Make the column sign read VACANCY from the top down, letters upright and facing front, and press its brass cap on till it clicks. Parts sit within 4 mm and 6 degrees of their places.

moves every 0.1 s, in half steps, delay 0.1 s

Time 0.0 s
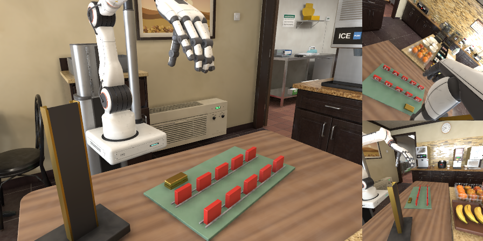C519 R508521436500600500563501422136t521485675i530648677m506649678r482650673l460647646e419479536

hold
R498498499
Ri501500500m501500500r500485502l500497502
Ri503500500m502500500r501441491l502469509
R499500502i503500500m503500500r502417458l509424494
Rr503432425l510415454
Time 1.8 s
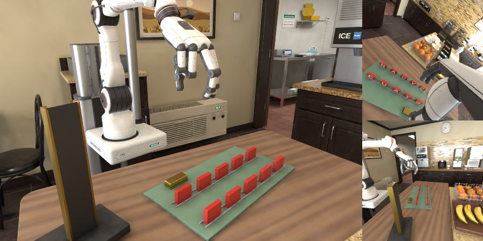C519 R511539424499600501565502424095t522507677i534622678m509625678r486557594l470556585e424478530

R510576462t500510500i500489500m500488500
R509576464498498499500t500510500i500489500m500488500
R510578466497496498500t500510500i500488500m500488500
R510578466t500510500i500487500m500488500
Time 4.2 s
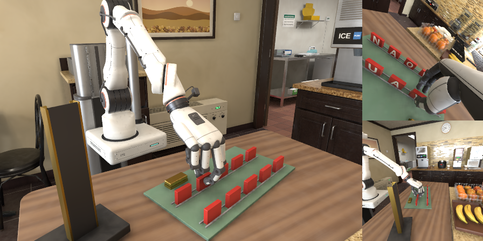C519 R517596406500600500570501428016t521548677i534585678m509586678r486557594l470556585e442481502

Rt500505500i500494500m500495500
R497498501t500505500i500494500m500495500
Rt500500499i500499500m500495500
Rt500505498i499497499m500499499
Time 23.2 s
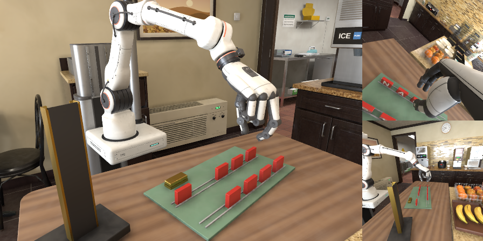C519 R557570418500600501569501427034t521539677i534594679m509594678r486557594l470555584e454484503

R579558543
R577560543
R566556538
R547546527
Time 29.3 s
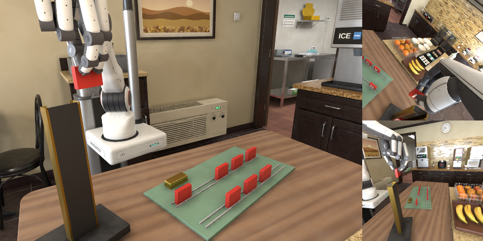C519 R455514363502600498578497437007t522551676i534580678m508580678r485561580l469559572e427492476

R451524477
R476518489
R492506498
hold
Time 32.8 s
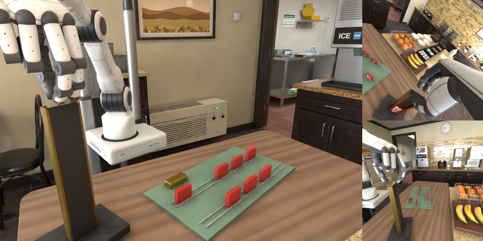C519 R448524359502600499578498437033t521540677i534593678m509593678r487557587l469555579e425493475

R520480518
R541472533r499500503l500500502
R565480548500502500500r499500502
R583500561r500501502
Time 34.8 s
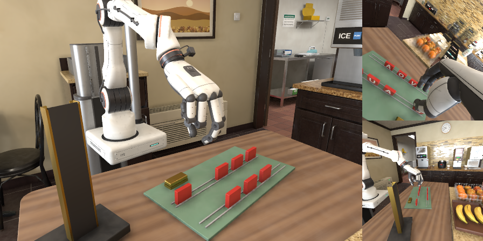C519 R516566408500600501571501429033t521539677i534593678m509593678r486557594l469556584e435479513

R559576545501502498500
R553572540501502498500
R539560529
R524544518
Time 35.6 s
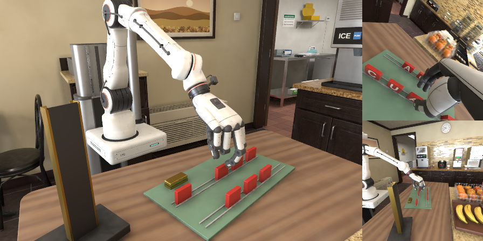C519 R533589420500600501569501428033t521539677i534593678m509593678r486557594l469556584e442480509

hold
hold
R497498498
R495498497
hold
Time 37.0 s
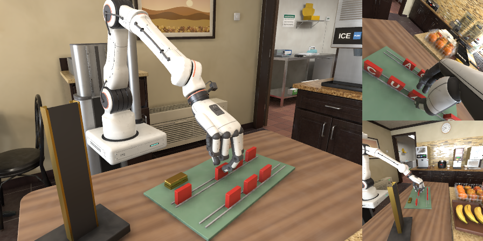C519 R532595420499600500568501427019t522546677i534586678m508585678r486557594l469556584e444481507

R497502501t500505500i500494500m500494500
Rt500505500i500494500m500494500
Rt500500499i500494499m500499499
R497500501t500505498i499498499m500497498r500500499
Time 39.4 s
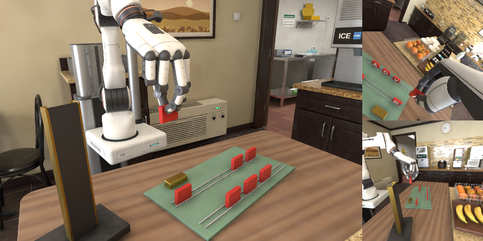C519 R493538392502600499574498433007t522551676i533580678m509580678r486560579l469560572e433479510

R427436450500496500500
R426438449
R424442448500498500500
R421446444498496499500
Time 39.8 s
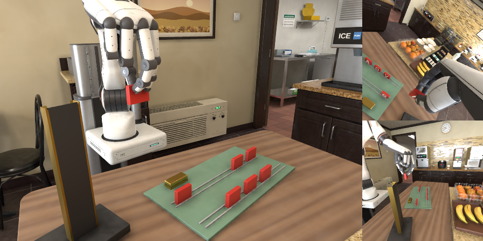C519 R475522379502600499576497434007t522551676i533580678m509580678r486560579l469560572e431482496

R418454442
R418468442499498502500
R418486442500498500500
R429504451500498500500
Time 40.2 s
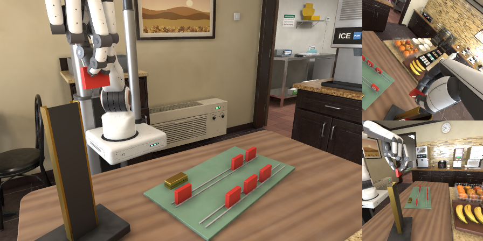C519 R460514368503600498577496436007t522551676i533580678m509580678r486560579l469560572e428488483

R447522463
R471522481
hold
R499500502
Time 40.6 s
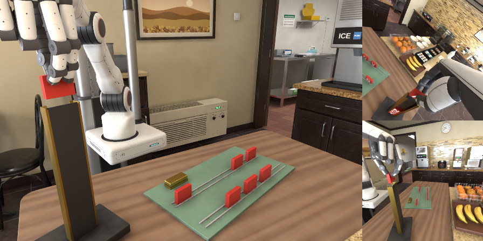C519 R448517359503600498578496437007t522551676i533580678m509580678r486560579l469560572e424494472

hold
hold
hold
hold
R503498506
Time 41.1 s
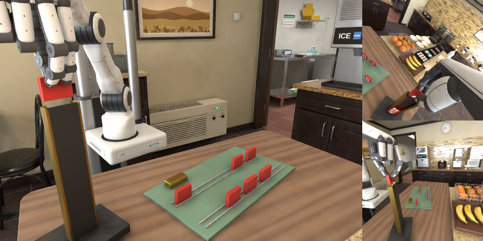C519 R448517359503600498578496437007t522551676i533580678m509580678r486560579l469560572e424494473

hold
hold
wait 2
R501500503502500501500
R501506503
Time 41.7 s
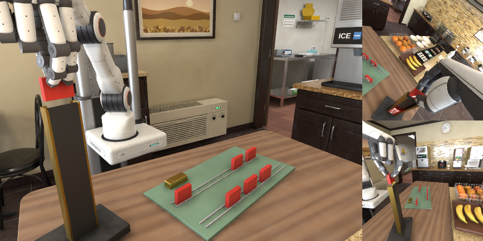C519 R448517359503600498578496437007t522551676i533580678m509580678r486560579l469560572e424494473

R502508501503500502500
R499508502
R499508502
R499508502
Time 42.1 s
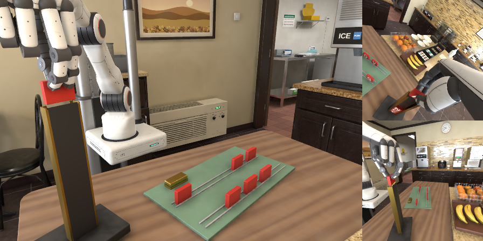C519 R448520359502600500578499437007t522551676i533580678m509580678r486560579l469560572e425494472

R501508503
R501508503
R501506503
R501508503
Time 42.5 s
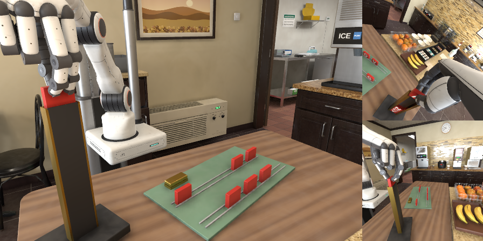C519 R448522359502600500578499437007t522551676i533580678m509580678r486560579l469560572e425494473

R500508504
R500506504t500509497i500495498m499495498r500501500
R499504502t500504499i500498499m500498499
R499504502t500499500i500501500m500501500r500499500
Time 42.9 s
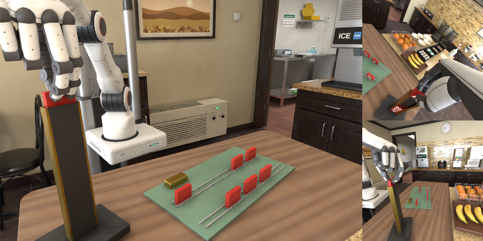C519 R448524359502600500578499437008t522551676i534580678m509580678r486561580l469560572e425493474

Rt500499500m500501500r500499500
Rt500498500i499502500m500502500
Rt500498500i500503500m500502500
R501498503t500496500i500506500m500506500r500500501l500499501
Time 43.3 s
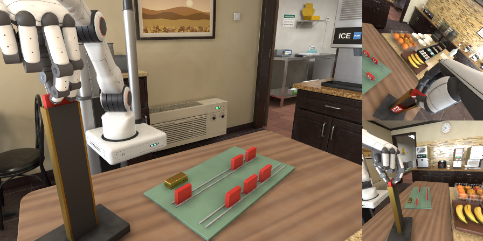C519 R448525359502600500578499437012t521548677i533582678m509582678r486560580l469560572e425493474

Rt500490500i500511500m500511500r500499506l501498505
Rt500492500m500510500r500499505l500498504
Ri500506500r500498510l501498507
Rl500499505
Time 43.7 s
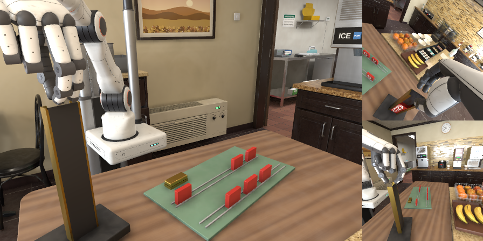C519 R448525359502600500578499437030t521540677i533592678m509592678r486559584l469558576e425493474

R511492513r499499506l500500504
R531482527r499500503l500500502
R553482544499500502500l501500502
R572494559l501500502
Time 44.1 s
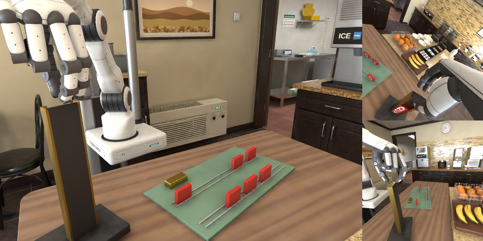C519 R451523361502600500578499437033t521539677i533594678m509594678r486557592l469557582e426491477

R580508566r500500501l501500502
R582518567500502500500l500499501
R582526567l500499501
R582530567500502500500
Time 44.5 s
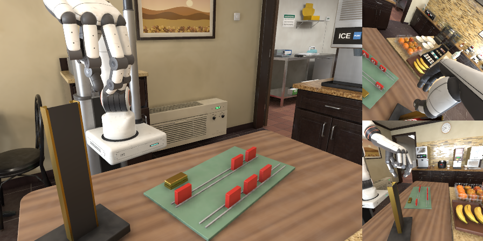C519 R470526376501600500577499436034t521539677i533594678m509594678r486557594l469556584e431482496

R580532566500504500500
R579534563
R577536562501502498500
R576536561501502498500
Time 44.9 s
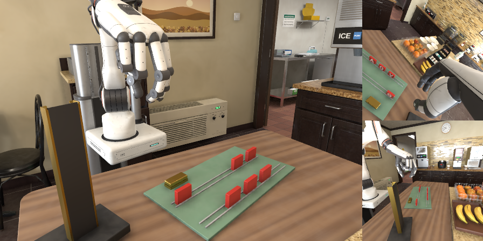C519 R487533390500600500575500434034t521539677i533594678m509594678r486557594l469556584e433479509

R576538561500502500500
R577540562500502500500
R576542561
R574542560501502498500
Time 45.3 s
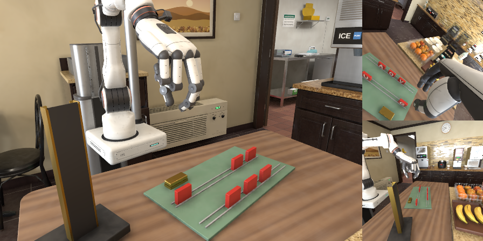C519 R504542403499600500574501433034t521539677i533594678m509594678r486557594l469556584e432478516

R572542559
R574544560499502497500
R572546559498502499500
R574548560500502500500
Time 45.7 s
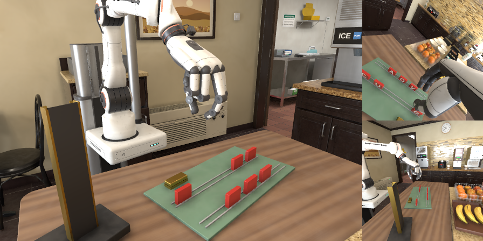C519 R520552416500600500573500432034t521539677i533594678m509594678r486557594l469556584e433478518

R575548559501502498500
R571548557501504498500
R570550558
R573552558501502498500
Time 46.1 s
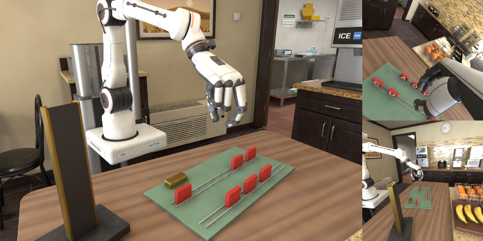C519 R534562427499600500571501430034t521539677i533594678m509594678r486557594l469556584e435478518

R570554556
R568556555501502498500
R566560554
R564564553499502497500
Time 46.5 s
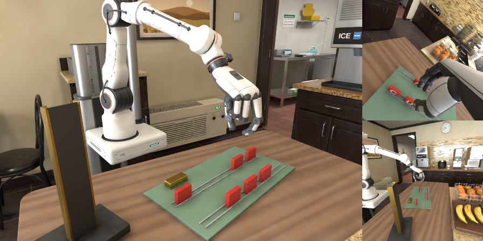C519 R552575440499600501570501429034t521539677i533594678m509594678r486557594l469556584e444480514

R550560542
R533550528501502498500
R515532513
R504512505
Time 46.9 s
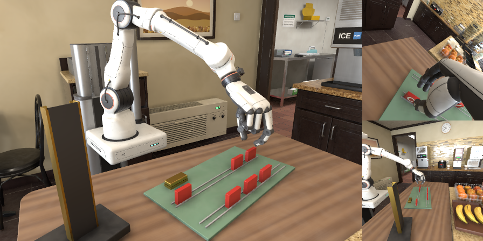C519 R562588449498600501569502428034t521539677i533594678m509594678r486557594l469556584e452482512

hold
hold
hold
hold
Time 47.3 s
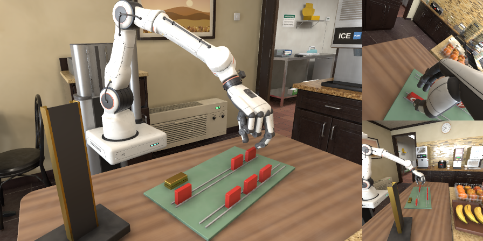C519 R562588449499600501569501428034t521539677i533594678m509594678r486557594l469556584e452482512

hold
R495498497
R493498496
hold
hold
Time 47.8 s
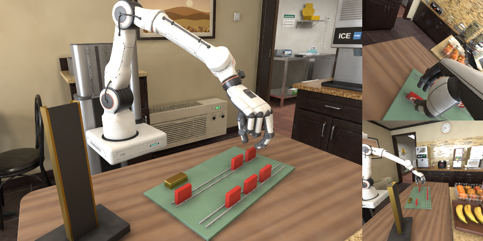C519 R562588448499600501569501428034t521539677i533594678m509594678r486557594l469556584e451481512

hold
R497508501
R497518501498500499500t500503500i500497500m500496500
R497524501t500505500i500495500m500494500
R499520502t500505500i500495500m500494500
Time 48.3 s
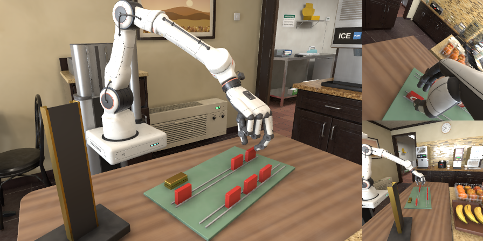C519 R562591448500600500569501428030t521541677i533592678m509591678r486557594l469556584e452482512

R498518499t500504500i500494500m500494500
R498518499t500504500i500494500m500494500
R496512500t500504500i500494500m500494500
Rt500504500i500494500m500494500
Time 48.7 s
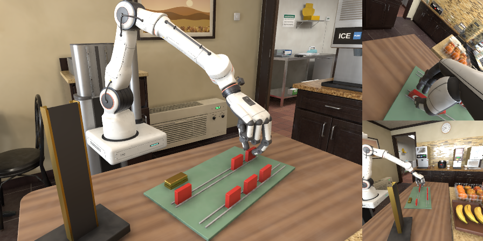C519 R562595448499600500569501428018t522546677i533585678m509584678r486557594l469556584e454482511

Rt500504500i500494500m500494500
Rt500504500i500494500m500494500
Rt500501499i500498499m500498499
Rt500506498i500498499m500497498r500500499l501500499
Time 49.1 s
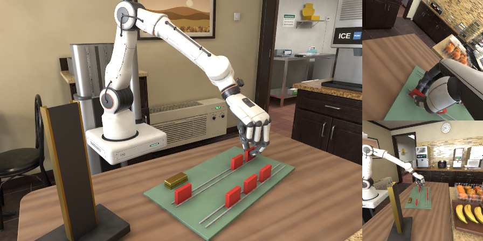C519 R562596448500600500569500428009t522548677i534579679m509578679r486557594l469556584e454482511

Rt501512496i499496498m500496497r500500496l501501496
Rt501514496i499495498m499494497
R498488499i499494498r500500496l501501496
R495470497m499493497r500500496l501501497
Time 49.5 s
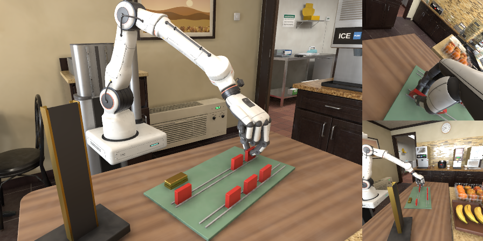C519 R562596448499600500569500428008t521550676i534579678m509578678r486557590l470557581e454482511

R482448487r500501496l501501497
R464432475r500501496l500501497
R447424463r500501496l500501497
R436424455500498500500
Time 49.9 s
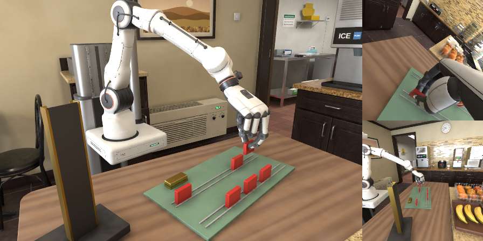C519 R557584444500600500569500428007t521550676i534578678m509578678r486558585l470558576e446480514

R432428450r500501496l500501497
R431432447499498502500
R428432445499498502500
R428436445500496500500i498494498r499502498l500500499
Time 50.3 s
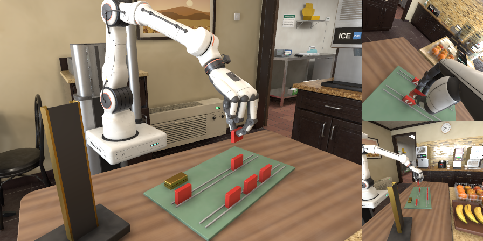C519 R543569433500600499570499429007t521550676i534578678m509578678r486558581l469559573e437478517

R428438445
R428438445499498502500
R426438444499498502500
R426442444
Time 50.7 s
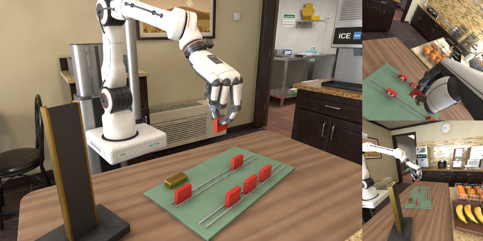C519 R529557423501600499572499430007t521550676i533579678m509578678r485560580l469559572e433478519

R426442444500498500500
R426442444
R426444444499498502500
R424446443499496502500
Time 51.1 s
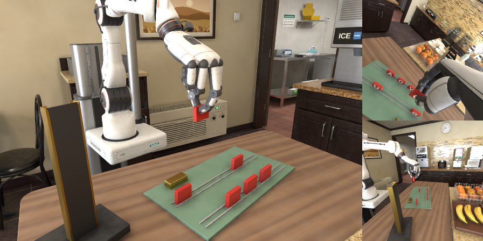C519 R512543409502600499573498432007t521550676i533579678m509578678r485560580l469559572e432478518

R423446440
R423448440499498502500
R424450443
R422450442500498500500
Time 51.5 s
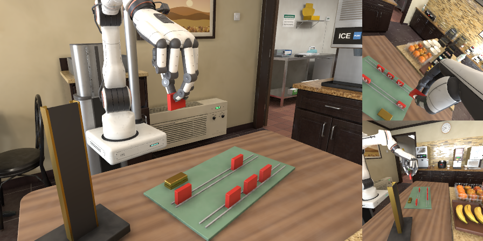C519 R496532396502600499575498434007t521550676i533579678m509578678r485560580l469559572e432479512

R422452442500498500500
R422456442500498500500
R419456440499498502500
R420458438499498502500
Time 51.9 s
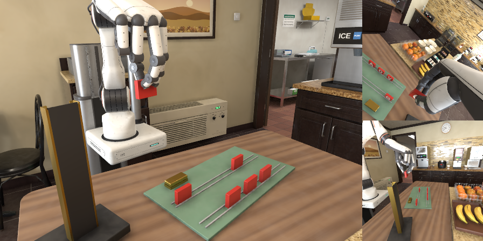C519 R479522383503600499576497435007t521550676i533579678m509578678r485560580l469559572e432481500

R420462438500498500500
R420470438498498499500
R418478437
R421490441500498500500
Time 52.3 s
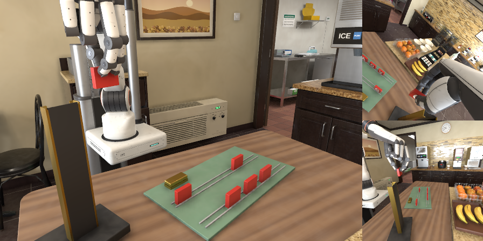C519 R461514370503600498577496436007t521550676i533579678m509578678r485560580l469559572e428488483

R432506450
R452522463
R476522482
R491510495
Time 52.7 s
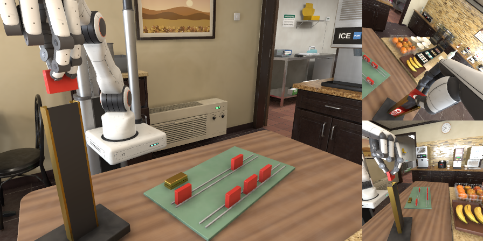C519 R448516360503600498578496437007t521550676i533579678m509578678r485560580l469559572e424495472

hold
hold
R501498503499500502500
hold
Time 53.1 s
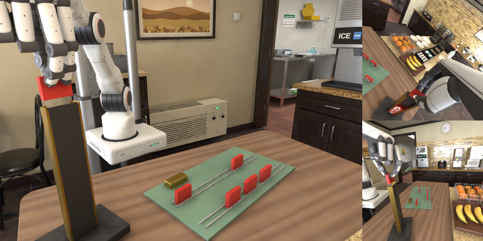C519 R448517359503600498578496437007t521550676i533579678m509578678r485560580l469559572e424495472

R501500503
R502504504501500503500
R505508503
R505508503502498504500
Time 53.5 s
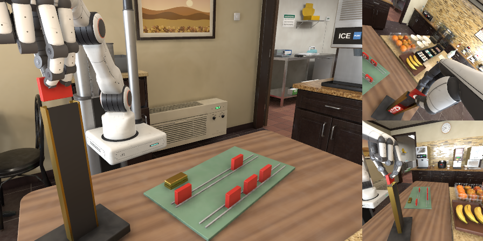C519 R448518359502600498578498437007t521550676i533579678m509578678r485560580l469559572e425494472

R501508503
R501510503
R501508503
R501506503
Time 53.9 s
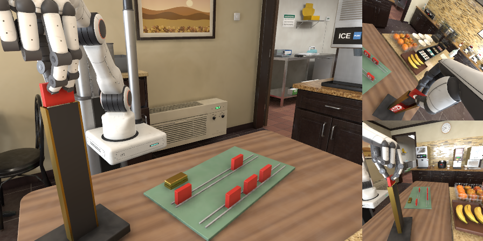C519 R449521359500600500578500438007t521550676i533579678m509578678r485560580l469559572e425494472

R501508503
R500508504
R498508503
R499508502
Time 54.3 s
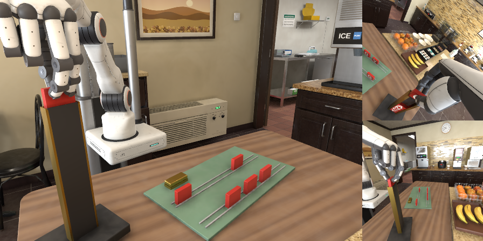C519 R449523359500600500578500438007t521550676i533578678m509578678r485560580l469559572e425494473

R501508503t501506499i500497499m500497499
R501506503t499500500i500499500m500499500
Rt500499500i500501500m500501500
Rt500499500i500502500m500502500
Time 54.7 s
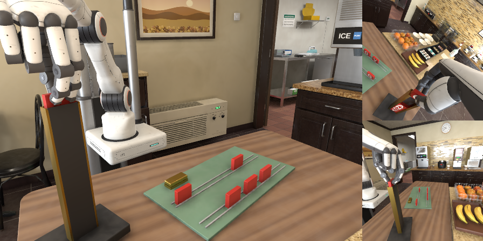C519 R449525359500600500578500438009t521548677i534579678m509579679r485560580l469559572e425493474

Rt500499500i500503500m500502500
Rt500498500i500503500m500503500
Rt500492500i500510500m500511500r500500504l501498503
Rt500490500i500512500m500513499r500498505l501496505
